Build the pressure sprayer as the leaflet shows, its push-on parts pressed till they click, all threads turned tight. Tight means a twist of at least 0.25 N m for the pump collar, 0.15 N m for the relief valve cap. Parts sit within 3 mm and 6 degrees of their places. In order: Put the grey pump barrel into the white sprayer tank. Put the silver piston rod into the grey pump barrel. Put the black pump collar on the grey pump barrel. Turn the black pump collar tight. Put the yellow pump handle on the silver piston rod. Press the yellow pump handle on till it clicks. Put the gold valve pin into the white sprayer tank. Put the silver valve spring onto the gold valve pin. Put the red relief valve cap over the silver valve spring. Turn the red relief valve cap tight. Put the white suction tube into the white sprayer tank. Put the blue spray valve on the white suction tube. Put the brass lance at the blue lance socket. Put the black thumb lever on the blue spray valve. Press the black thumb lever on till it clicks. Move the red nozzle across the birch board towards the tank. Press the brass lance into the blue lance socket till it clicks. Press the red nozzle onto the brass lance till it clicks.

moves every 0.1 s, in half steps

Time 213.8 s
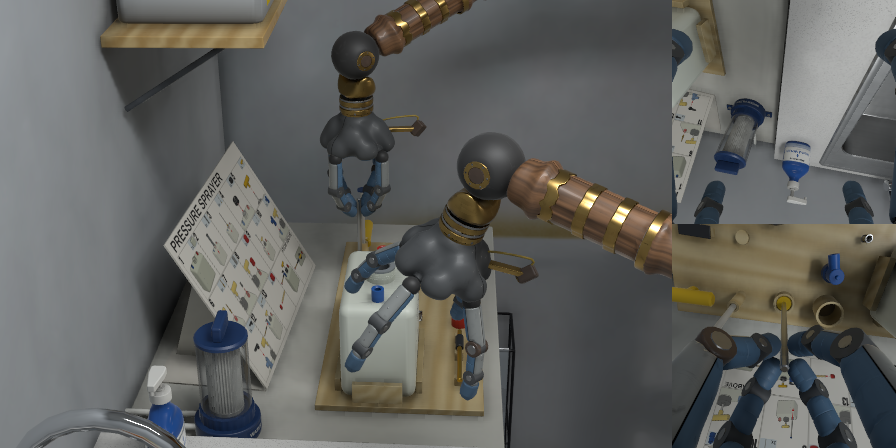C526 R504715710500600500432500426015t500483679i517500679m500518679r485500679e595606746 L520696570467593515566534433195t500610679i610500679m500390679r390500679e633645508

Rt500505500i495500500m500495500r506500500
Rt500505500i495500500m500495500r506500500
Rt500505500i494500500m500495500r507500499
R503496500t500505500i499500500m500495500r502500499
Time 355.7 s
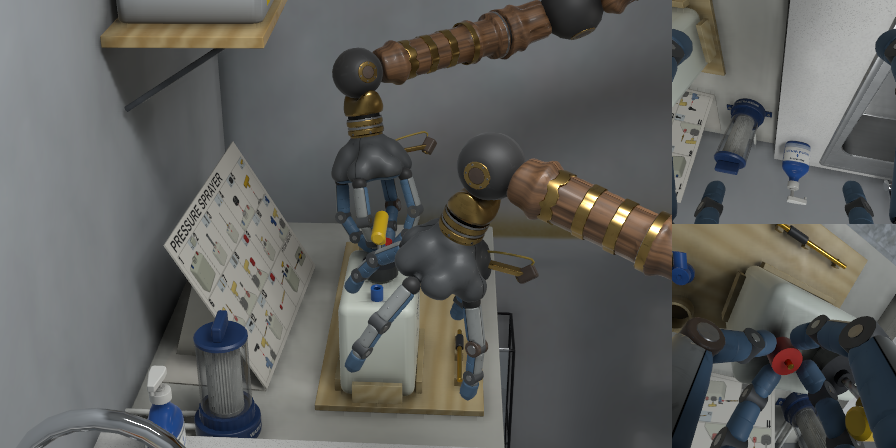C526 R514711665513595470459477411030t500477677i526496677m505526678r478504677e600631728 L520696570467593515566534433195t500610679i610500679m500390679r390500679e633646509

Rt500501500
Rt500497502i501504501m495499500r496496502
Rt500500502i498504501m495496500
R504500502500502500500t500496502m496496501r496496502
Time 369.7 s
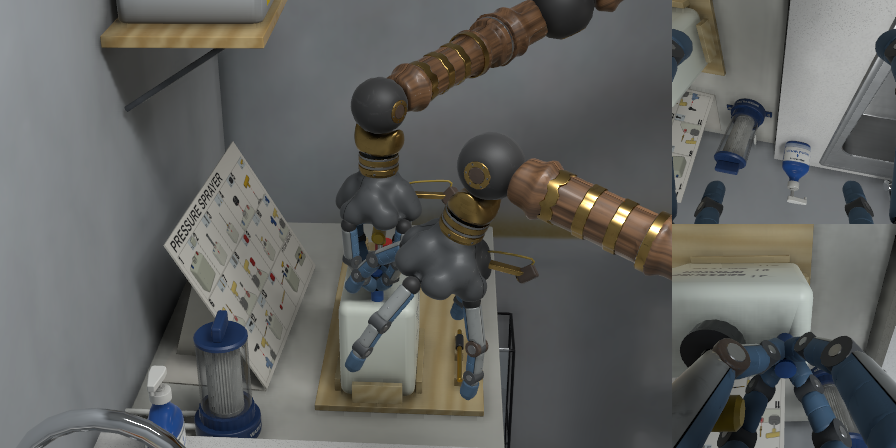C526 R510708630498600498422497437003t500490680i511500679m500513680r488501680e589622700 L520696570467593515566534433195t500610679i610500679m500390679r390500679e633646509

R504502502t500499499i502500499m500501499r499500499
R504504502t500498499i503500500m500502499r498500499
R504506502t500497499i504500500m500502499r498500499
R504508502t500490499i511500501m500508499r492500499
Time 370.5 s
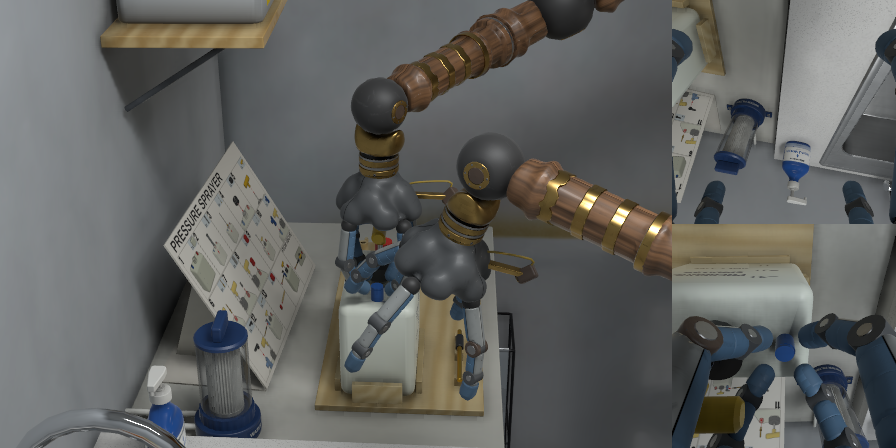C526 R510707630498600498422497437041t500470679i535500678m500530679r470500678e589622700 L520696570467593515566534433195t500610679i610500679m500390679r390500679e633646509

R504434502i503500501e488470514
R506416503498500507500t500497500e489474529
R506406506495498513500i497500500e495480547
R508408514492498521500i498500500e504488568
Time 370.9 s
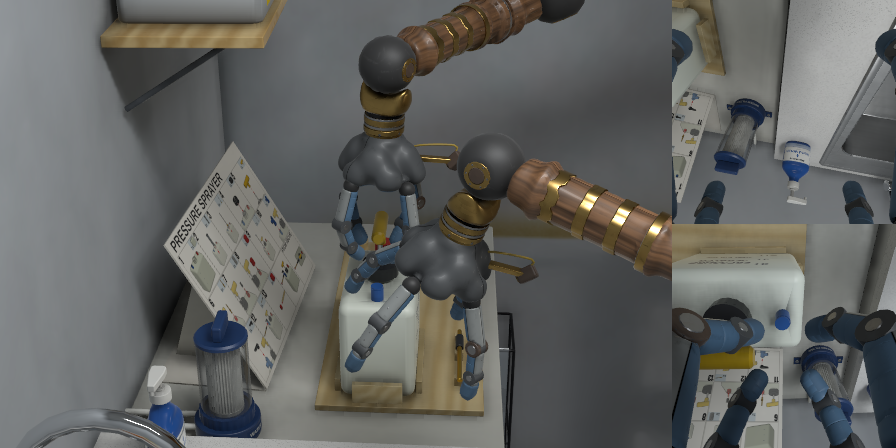C526 R511690630492600497423492437055t500462679i539500679m500537679r463500679e588617709 L520696570467593515566535433195t500610679i610500679m500390679r390500679e633646509

R512414524491496531500
R515428541491496534500
R516446560492496535500
R518478580495496535500e555532607
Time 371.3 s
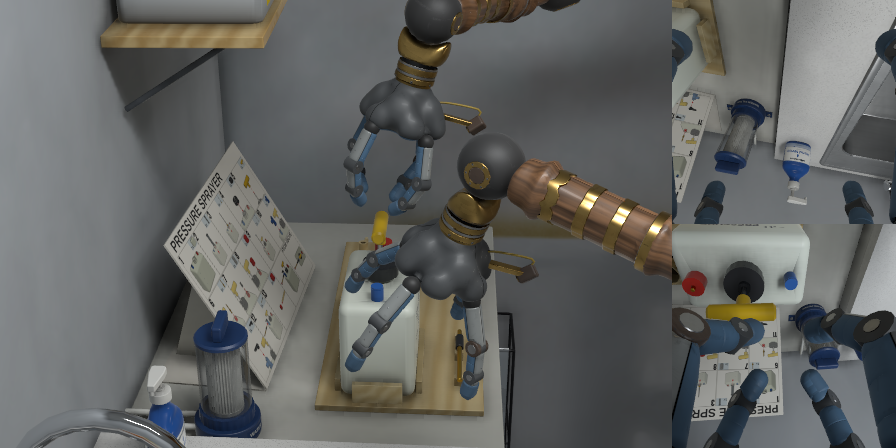C526 R512674638468594490429469436056t500462679i538500679m500537679r463501679e594619731 L520696570467593515566535433195t500610679i610500679m500390679r390500679e633646509

R520510594496496534500e568540606
R519536595501496527500
R516552590504496521500
R515562582508496512500
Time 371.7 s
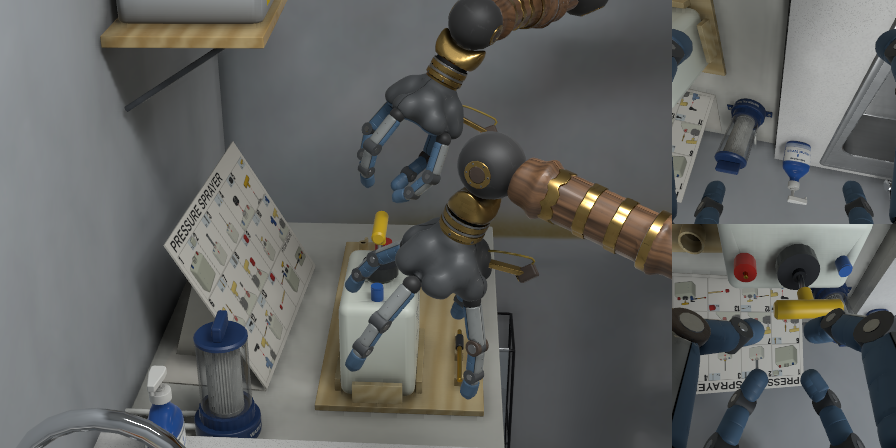C526 R514678656450586489439456434056t500462679i538500679m500537679r463501679e610629751 L520696570467593515566535433195t500610679i610500679m500390679r390500679e633646509

R514568578510496502500e541516541
R510572574510496490500e523500527
R508576572512498480500e507494513
R505576567512498472500e490488498
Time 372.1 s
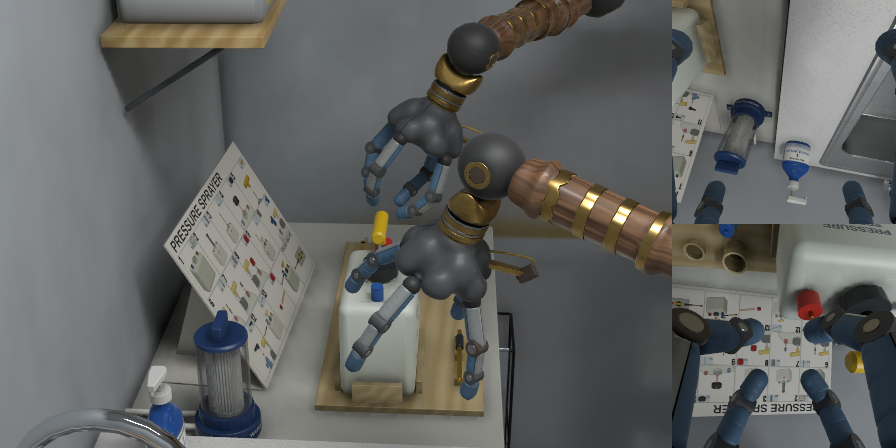C526 R517696675454589494440464429056t500462679i538500679m500537679r463500679e617631758 L520696570467593515566534433195t500610679i610500679m500390679r390500679e633645509

R504574560509496466500e476486487
R502570551508496465500e468484475
R503570544507496463500
R502572537505496462500
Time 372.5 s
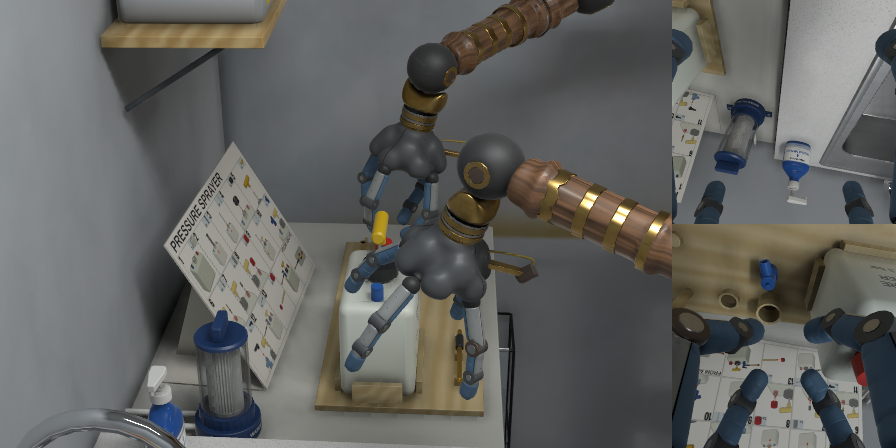C526 R518713687479598499435485425056t500462679i538500679m500537679r463500679e612628754 L520696570467593515566534433195t500610679i610500679m500390679r390500679e633645509

R502574531502498465500
R501578521501498475500
R503578511502498484500e476514443
R504570504e484514454
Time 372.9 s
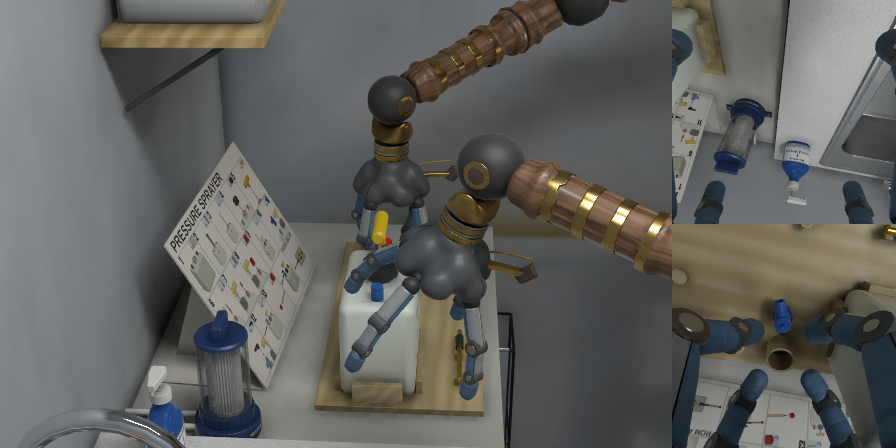C526 R518731691500600499435500424056t500462679i538500679m500537679r463500679e606630742 L520696570467593515566534433195t500610679i610500679m500390679r390500679e633646509

R501556501
R504540502
R506528500
R501514501
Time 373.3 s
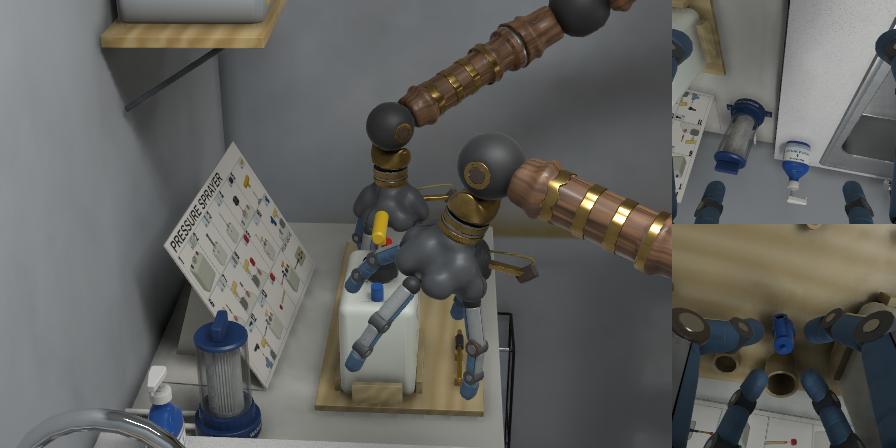C526 R518741692500600500435500424056t500462679i538500679m500537679r463500679e605634737 L520696570467593515566534433195t500610679i610500679m500390679r390500679e633645509

hold
R503496500
hold
R504500502
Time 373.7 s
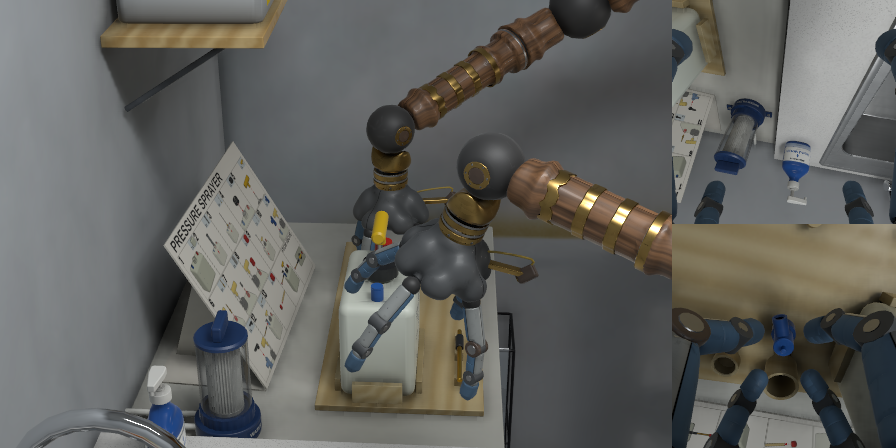C526 R518742691500600500435500424056t500462679i538500679m500537679r463500679e605634736 L520696570467593515566534433195t500610679i610500679m500390679r390500679e633646509

R503510500
R503520500
R501532501
R501538501500500500500
